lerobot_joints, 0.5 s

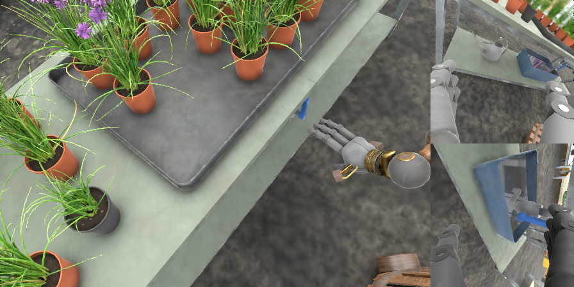R joints -38 27 119 -27 -68 85, 317 -481 603, 40 -62 -67, 37 -56 74, 126, tips 0 -75 145, 23 74 147, 0 74 147, -23 74 147. L joints 25 33 59 100 -80 30, 644 347 752, 42 -84 -34, -72 -53 44, 126, tips 0 76 145, 23 -74 147, 0 -74 147, -23 -74 147. Torso joints 614. Camera 589 -128 1379, 5 -47 -88, -99 8 -10
{"right_j1.pos": -37.7, "right_j2.pos": 27.0, "right_j3.pos": 118.9, "right_j4.pos": -27.3, "right_j5.pos": -67.6, "right_j6.pos": 84.6, "right_grip.pos": 100, "right_thumb_x.pos": 0.0, "right_thumb_y.pos": -75.3, "right_thumb_z.pos": 145.1, "right_index_x.pos": 23.0, "right_index_y.pos": 73.7, "right_index_z.pos": 146.7, "right_middle_x.pos": 0.0, "right_middle_y.pos": 73.7, "right_middle_z.pos": 146.7, "right_ring_x.pos": -23.0, "right_ring_y.pos": 73.7, "right_ring_z.pos": 146.7, "left_j1.pos": 24.8, "left_j2.pos": 33.3, "left_j3.pos": 59.3, "left_j4.pos": 100.2, "left_j5.pos": -80.0, "left_j6.pos": 29.7, "left_grip.pos": 100, "left_thumb_x.pos": 0.0, "left_thumb_y.pos": 75.8, "left_thumb_z.pos": 144.9, "left_index_x.pos": 23.0, "left_index_y.pos": -74.1, "left_index_z.pos": 146.5, "left_middle_x.pos": 0.0, "left_middle_y.pos": -74.1, "left_middle_z.pos": 146.5, "left_ring_x.pos": -23.0, "left_ring_y.pos": -74.1, "left_ring_z.pos": 146.5, "t1.pos": 613.9}

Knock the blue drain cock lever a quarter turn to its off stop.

{"right_j1.pos": -30.8, "right_j2.pos": 33.6, "right_j3.pos": 107.5, "right_j4.pos": -20.5, "right_j5.pos": -62.5, "right_j6.pos": 86.4, "right_grip.pos": 100, "right_thumb_x.pos": 0.0, "right_thumb_y.pos": -75.3, "right_thumb_z.pos": 145.1, "right_index_x.pos": 23.0, "right_index_y.pos": 73.6, "right_index_z.pos": 146.8, "right_middle_x.pos": 0.0, "right_middle_y.pos": 73.6, "right_middle_z.pos": 146.8, "right_ring_x.pos": -23.0, "right_ring_y.pos": 73.6, "right_ring_z.pos": 146.8, "left_j1.pos": 24.8, "left_j2.pos": 33.3, "left_j3.pos": 59.3, "left_j4.pos": 100.2, "left_j5.pos": -80.0, "left_j6.pos": 29.6, "left_grip.pos": 100, "left_thumb_x.pos": 0.0, "left_thumb_y.pos": 75.8, "left_thumb_z.pos": 144.9, "left_index_x.pos": 23.0, "left_index_y.pos": -74.1, "left_index_z.pos": 146.5, "left_middle_x.pos": 0.0, "left_middle_y.pos": -74.1, "left_middle_z.pos": 146.5, "left_ring_x.pos": -23.0, "left_ring_y.pos": -74.1, "left_ring_z.pos": 146.5, "t1.pos": 613.9}
